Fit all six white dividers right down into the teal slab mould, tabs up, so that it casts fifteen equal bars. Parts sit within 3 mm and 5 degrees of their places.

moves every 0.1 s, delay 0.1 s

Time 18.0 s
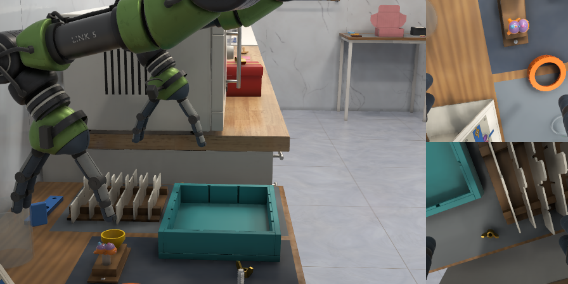C515 R475586570500600500404500529126t500425646i512574647m488574647e536500552 L443586464500600500596500471126t500575645i512426647m488426647e504500446

R502499499 L502499499
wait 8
L501498500500500501500t500499500i500501500m500501500
R500499500501500503500 L500499501502500504500t500491500i500509500m500509500
R499500501502500506500 L499499501503501509500t500488500i500512500m500512500
R500500500503500511500 L499498500507503516500t500489500i500511500m500511500
R503499499504500514500 L501494498509506521500t500489500i500511500m500511500
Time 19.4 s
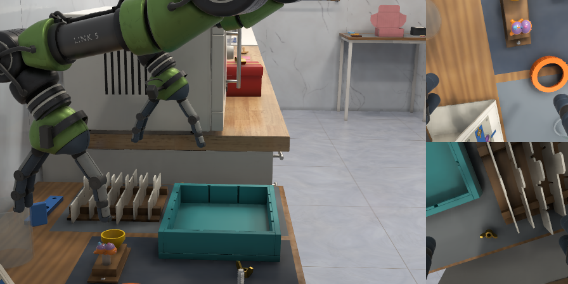C515 R474586570498600501404498529126t500425646i512574647m488574647e537501551 L442586465497600501596504471116t500567646i512434647m488434647e507502445

R511495495506500518500 L505489495512511524500t500489500i500511500m500511500
R520490491507499521500 L509484493512516524500t500489500i500511500m500511500
R532484485507499522500 L511481492511521522500t500489500i500511500m500511500
R543479481506498522500 L511481492509524520500t500489500i500511500m500511500
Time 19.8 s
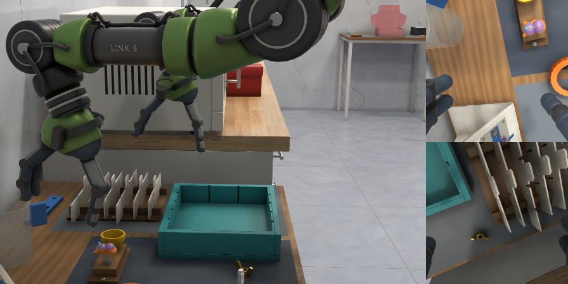C515 R476585569481598506406480528126t500425646i512574647m488574647e552513546 L442584464474596514588529464089t500554646i512447647m488447647e524515439

R550478478505498519500 L509483492507526517500t500489500i500511500m500511500
R555480476504498515500 L507487492505528514500t500489500i500511500m500511500
R557484476503498511500 L505489493502530512500t500489500i500512500m500512500
R558487476502498508500 L504491492500531511500t500488500i500512500m500512500
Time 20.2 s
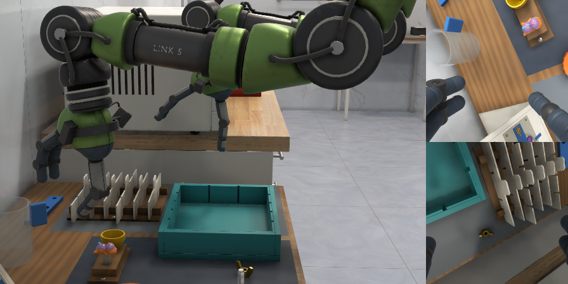C515 R492578562458590512413456524126t500425646i512574647m488574647e586526536 L445578462462586534565551443060t500539646i512462647m488462647e540522433

R558490477501498505500 L504493493499531510500t500488500i500512500m500512500
R558492478501498503500 L504494493497531509500t500487500i500513500m500513500
R559495479 L504495493496531508500t500487500i500513500m500513500
R560497480500498500500 L504497494495531508500t500487500i500513500m500513500
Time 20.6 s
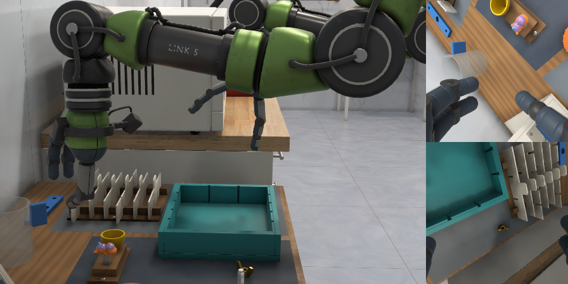C515 R508575556453587512415451522126t500425646i512574647m488574647e603527532 L446576460465583544539556427034t500526646i512475647m488475647e543523432

R560498481500498499500 L504498494494531507500t500491497i500507498m500507498
R560499482499498498500 L503499494493531506500t500496499i500504499m500504499
R560499482499499497500 L503499494491531506500t500492497i500506498m500506498
R560500483499499496500 L503500495491531505500t500485494i500513496m500513496
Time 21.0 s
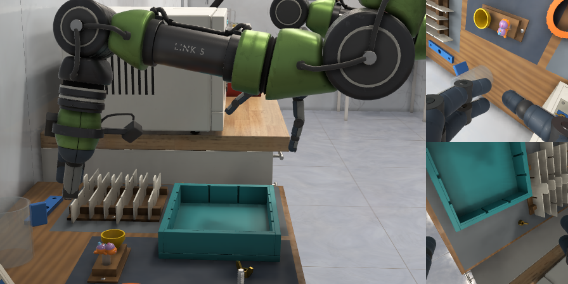C515 R527574550453587511415451520126t500425646i512574647m488574647e622524527 L447575458475583549507552415011t500514644i512486646m488486646e545524431

R560500484499499495500 L503500495490531505500t500499500i500501500m500501500
R560500484499499494500 L503501496489531504500t500494498i500506498m500506498
R560499485498499493500 L503501496488530504500t500509504i500494503m500494503
R559499486498499493500 L503501496488530504500
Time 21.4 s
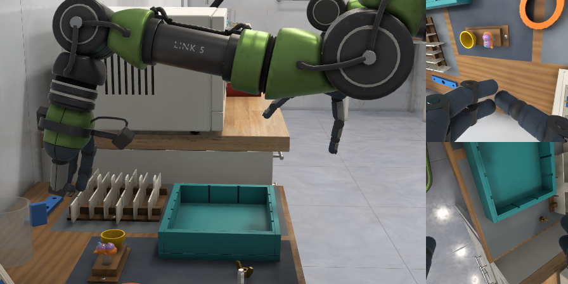C515 R546574544457590510412456519126t500425646i512574647m488574647e639518524 L448575457488588547475543413000t500507642i512492644m488492644e544524431

R554499487498499493500 L503502496488530503500i500495502m500495502
R548500489499500494500 L503502496487530503500
R538500491499500495500 L503502496487530503500
R528500494499500496500 L503502497486529503500
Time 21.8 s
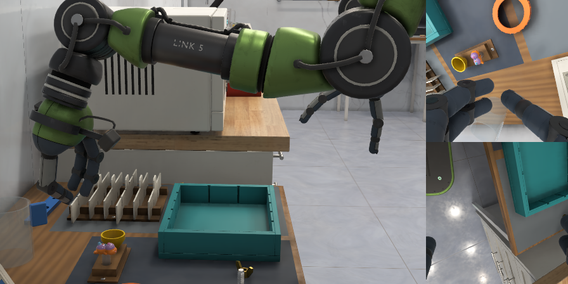C515 R563574540463593508409463519126t500425646i512574647m488574647e652510521 L449576455499593537445530422008t500513645i512488647m488488647e544524432

R517500497 L503502497486529502500
L503501497486528502500
R503500499 L503501497486528502500
L503500497486526502500
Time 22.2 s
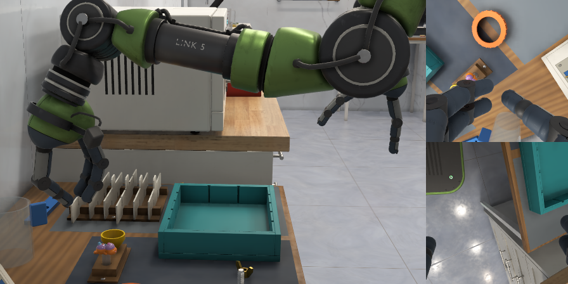C515 R571574539467594507408466520126t500425646i512574647m488574647e657506520 L450577454507598519420516443008t500513645i512488647m488488647e544524433

L503500498488522502500
L502499499491516502500
L502499499495510501500
hold
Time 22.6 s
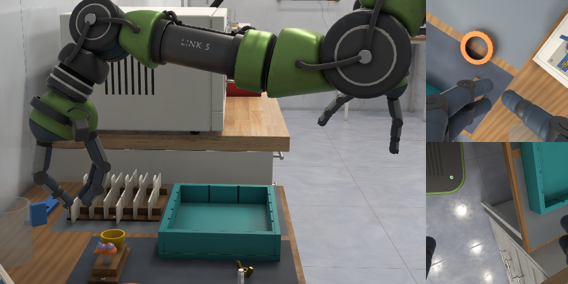C515 R571574539467594507408466520126t500425646i512574647m488574647e657506520 L450577453507600504408509462008t500513645i512488647m488488647e546524433

hold
hold
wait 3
R502499500 L502499500
hold
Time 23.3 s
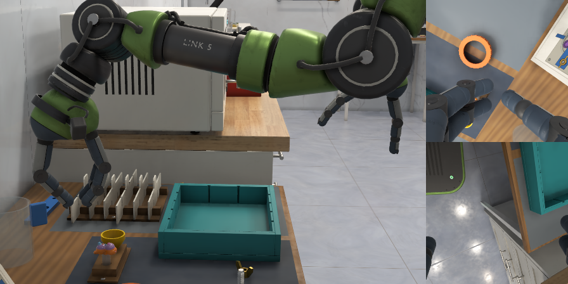C515 R571574539467594507408466520126t500425646i512574647m488574647e657506520 L451577453507600503407508464008t500513645i512488647m488488647e546524433

hold
hold
B500499499
B504494491
B510483477
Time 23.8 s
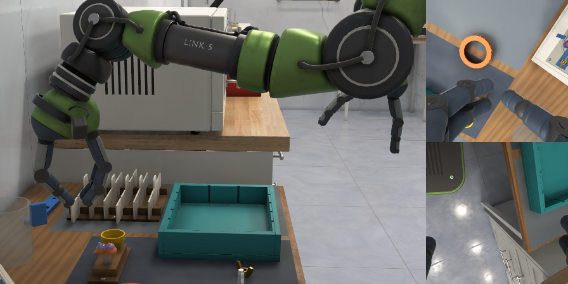C515 R571574539467594507408466520126t500425646i512574647m488574647e657506520 L451577453508600503407508464008t500513645i512488647m488488647e545524434

B518470459
B523459445
B527452434
B529448429
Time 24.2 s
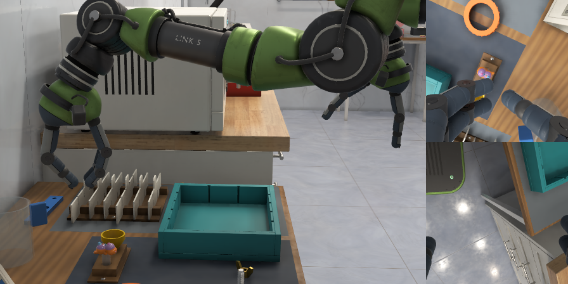C515 R576574556468594511411466531126t500425646i512574647m488574647e659506527 L446577486508600503403508476008t500513645i512488647m488488647e537524460

B529447428
L502499497500500501500 B527451433
B523458442
B518468455
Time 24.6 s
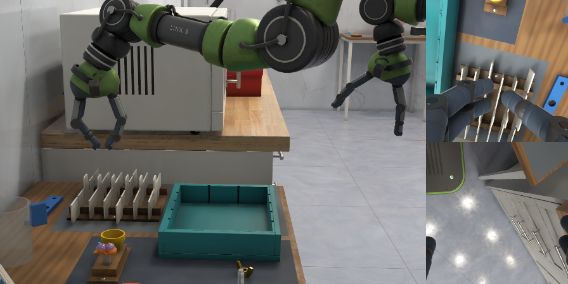C515 R587575582471594516418466546126t500425646i512574647m488574647e664506537 L447577536508600500401508494008t500513645i512488647m488488647e532524488

B512479471
B505492487
hold
L498500496
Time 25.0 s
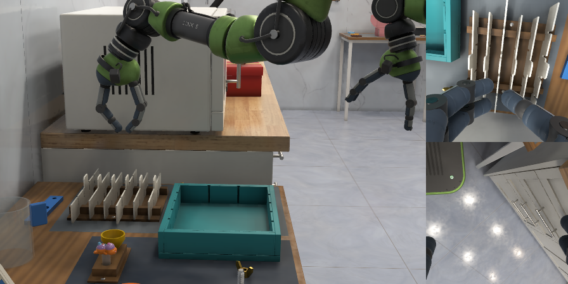C515 R596575594472594519423466554126t500425646i512574647m488574647e668506543 L452577561507600499400507503008t500513645i512488647m488488647e532524505

hold
hold
hold
hold
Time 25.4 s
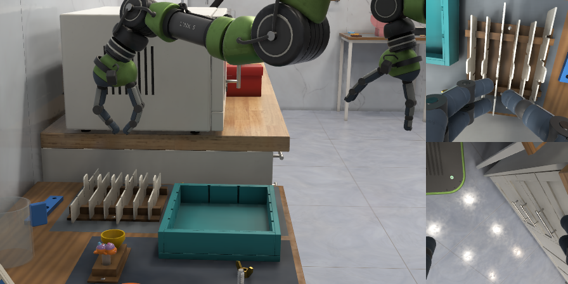C515 R595574592472594519423466554126t500425646i512574647m488574647e667506542 L451577559508600500400508503008t500513645i512488647m488488647e531524505

hold
hold
hold
L501508498
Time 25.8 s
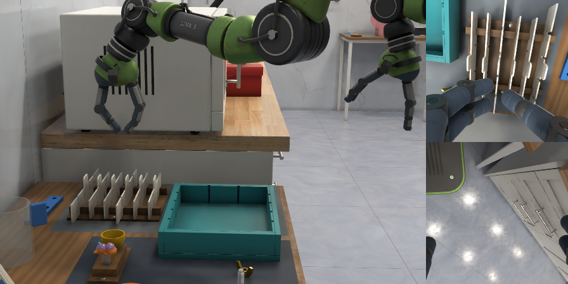C515 R595574593472594519423466554126t500425646i512574647m488574647e667506542 L451577560507600500400507503008t500513645i512488647m488488647e531524505

L502518500
L504533501
L505542501
L504547500
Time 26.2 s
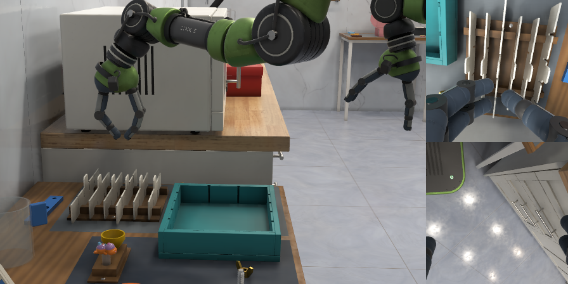C515 R595574593472594519423466554126t500425646i512574647m488574647e667506542 L451583560508600500400508503008t500513645i512488647m488488647e531524505

L503547500500501500500
L502543499
L502538499
L501530499
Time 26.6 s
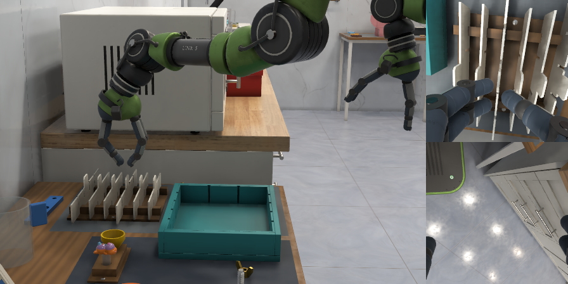C515 R595574593472594519423466554126t500425646i512574647m488574647e667506542 L452598560508600500400508504008t500513645i512488647m488488647e530524506

L501521500
L501512500
hold
hold
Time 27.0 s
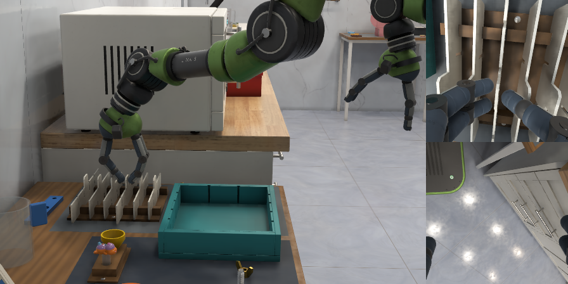C515 R595574593472594519423466554126t500425646i512574647m488574647e667506542 L452605560508600500400508504008t500513645i512488647m488488647e529523507

hold
hold
Lt500495500i500505500m500505500
hold
Lt500495500i500505500m500505500
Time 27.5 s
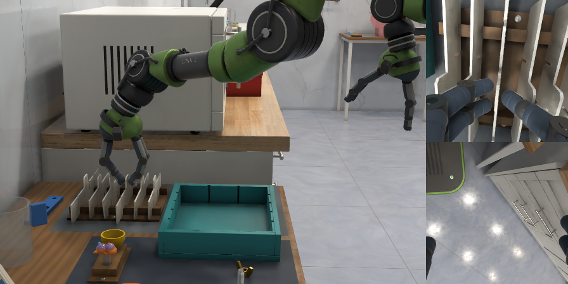C515 R595574593472594519423466554126t500425646i512574647m488574647e667506542 L452606560508600500400508504007t500513645i512489647m488489647e529523507

Lt500495500i500505500m500505500
L500495499t500496498i500503498m500503498
L501486499t500488493i500509495m500509495
L502471498t500482489i500514492m500514492
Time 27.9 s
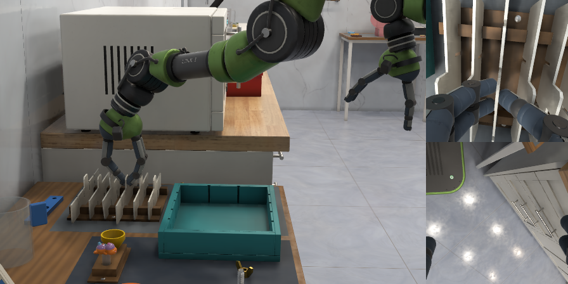C515 R595574593472594519423466554126t500425646i512574647m488574647e667506542 L452605560508600500400508504000t500509646i512492647m488492647e529523507

L504454497t500481489i500515492m500515492
L515448491t500482490i500515493m500515493
L531451483
L547463473499500499500
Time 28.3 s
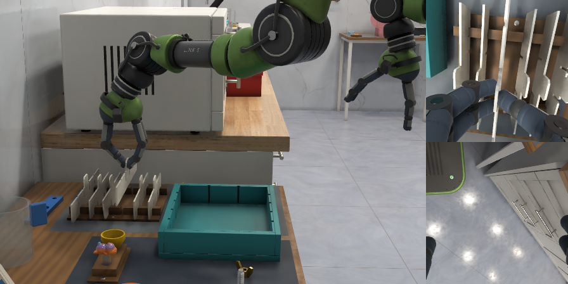C515 R595574593472594519423466554126t500425646i512574647m488574647e667506542 L453594560507600500400507504000t500507644i512493646m488493646e533524504

L558475467t500483491
L563485463498500498500
L566492462
L565496462498500498500
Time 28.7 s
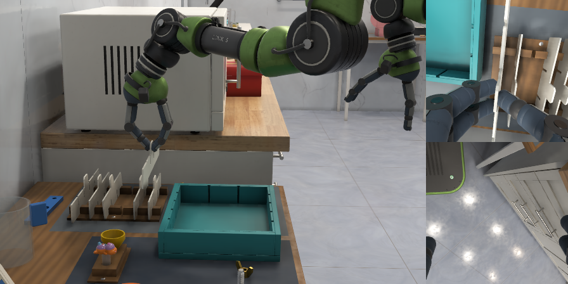C515 R595574593472594519423466554126t500425646i512574647m488574647e667506542 L472584549508600499400508504000t500507644i512493646m488493646e551527489

L565499462498501498500
L565502462
L565505463498501498500
L560510465
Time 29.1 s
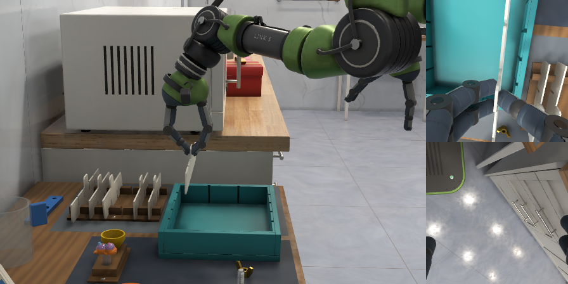C515 R595574593472594519423466554126t500425646i512574647m488574647e667506542 L490583539509600497401509504000t500507644i512493646m488493646e562525477

L553515469
L539519476
L524520486
L511517494
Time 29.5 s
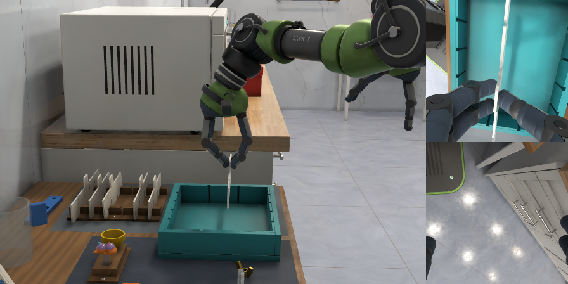C515 R595574593472594519423466554126t500425646i512574647m488574647e667506542 L508587528510599496401510504000t500507644i512493646m488493646e570519461

hold
L501505500500500499500
hold
hold
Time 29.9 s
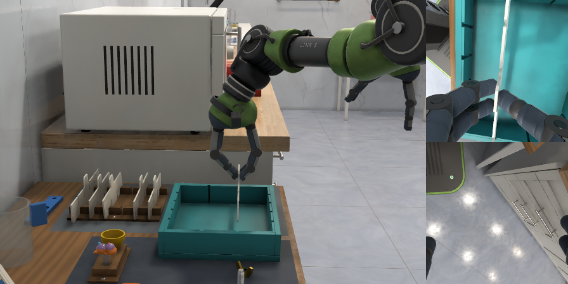C515 R595574593472594519423466554126t500425646i512574647m488574647e667506542 L511592527511599496401511504000t500507644i512493646m488493646e570518458

hold
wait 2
L499500501
L498500501
hold
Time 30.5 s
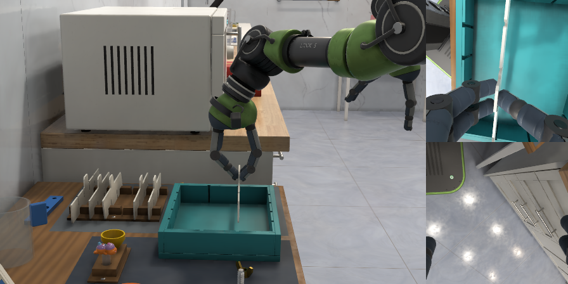C515 R595574593472594519423466554126t500425646i512574647m488574647e667506542 L511592527511599496401511504000t500507644i512493646m488493646e571518459

L499500501
hold
hold
L500501500
L500504500499500500500
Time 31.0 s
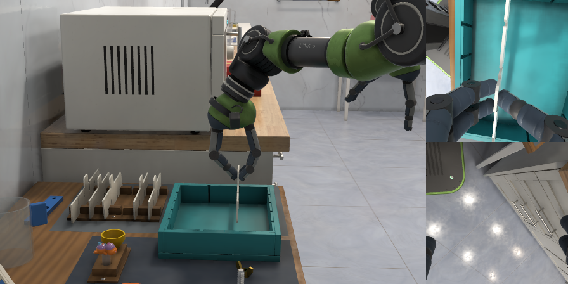C515 R595574593472594519423466554126t500425646i512574647m488574647e667506542 L511592527511599496401511504000t500507644i512493646m488493646e570518459

L501506500
L500507500
L500507500
L500506501
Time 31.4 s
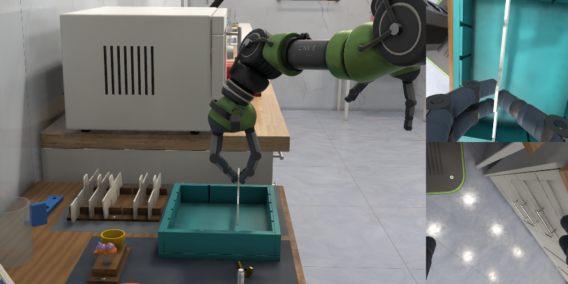C515 R595574593472594519423466554126t500425646i512574647m488574647e667506542 L511594527511599495401511504000t500507644i512493646m488493646e570519460

L500505502
L500504502501500501500
L500505501
L500506499502500500500
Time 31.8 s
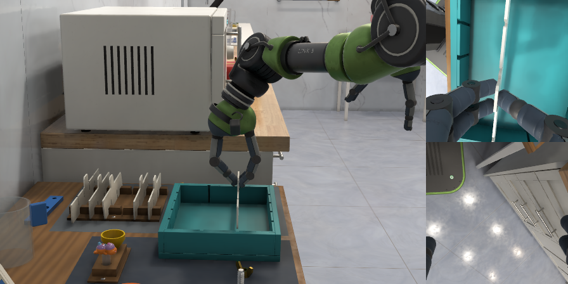C515 R595574593472594519423466554126t500425646i512574647m488574647e667506542 L511595527511599495401511504000t500507644i512493646m488493646e569519460

L500507499
L500507498502500500500
L500508499502500500500
L500508498
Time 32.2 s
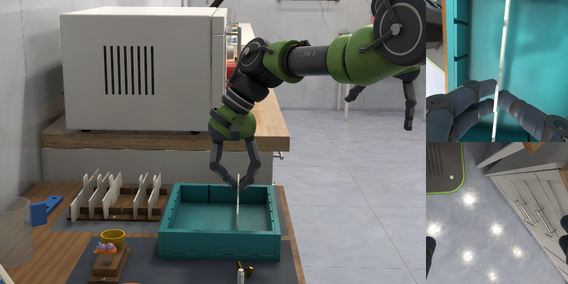C515 R595574593472594519423466554126t500425646i512574647m488574647e667506542 L511598527511599498401511505000t500507644i512493646m488493646e570518460

L500508499
L500508499501500500500
L500507499
L500507500
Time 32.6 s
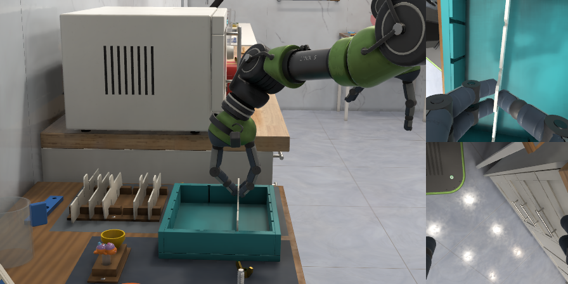C515 R595574593472594519423466554126t500425646i512574647m488574647e667506542 L511600527511599499401511505000t500507644i512493646m488493646e571518460

L500507500
L500508500
L500508500
L500508500
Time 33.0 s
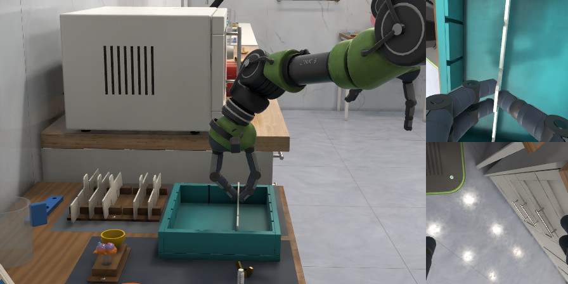C515 R595574593472594519423466554126t500425646i512574647m488574647e667506542 L511603527511599499401511505000t500507644i512493646m488493646e571519460

L500507500
L500506500
hold
L500502500
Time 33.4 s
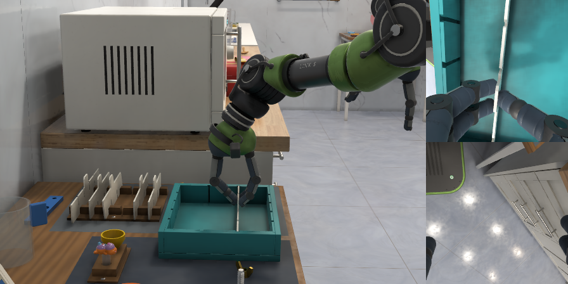C515 R595574593472594519423466554126t500425646i512574647m488574647e667506542 L511605527511599499401511505000t500507644i512493646m488493646e570519461

L500500500
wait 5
L500499500t500489495i500511495m500511495
Lt500497499i500503499m500503499
L500497500t500501500i500499500m500499500
L500495501t500502500i500498500m500498500
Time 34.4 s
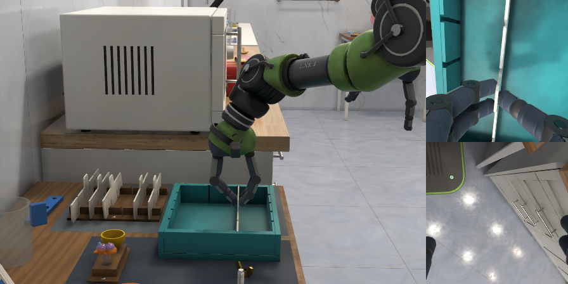C515 R595574593472594519423466554126t500425646i512574647m488574647e667506542 L511604527511599499401511505000t500508644i512493646m488493646e570519461

L499487501i500498500m500497500
L496479502
L484471507i500499500m500499500
L469467513t500501500i500499500m500499500
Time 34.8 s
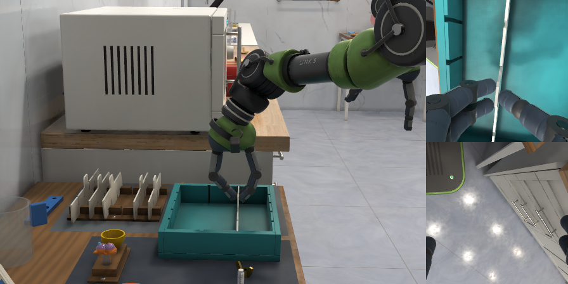C515 R595574593472594519423466554126t500425646i512574647m488574647e667506542 L510600527511599499401511505003t500510645i512490646m488490646e571519461

L453471520t500502500i500498500m500499500
L444479524t500503500
L438488526500499501500t500502501m500499500
L436493527t500502501
